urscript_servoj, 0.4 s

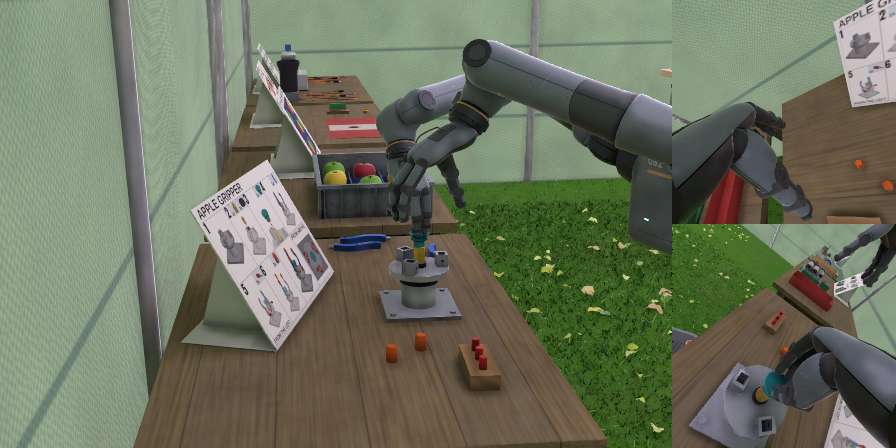R joints 107 106 -106 112 139 -65 -56, 473 -332 1029, -7 1 -100, 33 94 -1, 15, tips 17 32 124, 25 64 125, 6 64 125, -13 40 66. L joints 101 37 -64 74 -109 87 -123, 609 -54 1156, 0 0 -100, -100 0 0, 96, tips 17 13 122, 29 -106 123, 6 -107 125, -18 -107 121. Torso joints 624. Base. Camera 1219 1041 1510, -36 -88 -29, -92 39 -2
servoj([1.8712, 1.8497, -1.8487, 1.9482, 2.4204, -1.1325, -0.9796]) # right
rq_move(216) # right
set_thumb([0.017, 0.032, 0.124]) # right
set_index([0.025, 0.064, 0.125]) # right
set_middle([0.006, 0.064, 0.125]) # right
set_ring([-0.013, 0.040, 0.066]) # right
servoj([1.7681, 0.6502, -1.1153, 1.2897, -1.9110, 1.5231, -2.1468]) # left
rq_move(0) # left
set_thumb([0.017, 0.013, 0.122]) # left
set_index([0.029, -0.106, 0.123]) # left
set_middle([0.006, -0.107, 0.125]) # left
set_ring([-0.018, -0.107, 0.121]) # left
set_torso([0.624])
set_base([0.000, 0.000, 0.0000])

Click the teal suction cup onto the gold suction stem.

servoj([1.8713, 1.8487, -1.8474, 1.9453, 2.4221, -1.1358, -0.9792]) # right
rq_move(123) # right
set_thumb([0.017, 0.013, 0.124]) # right
set_index([0.026, 0.080, 0.125]) # right
set_middle([0.006, 0.080, 0.125]) # right
set_base([0.000, 0.000, -0.0002])
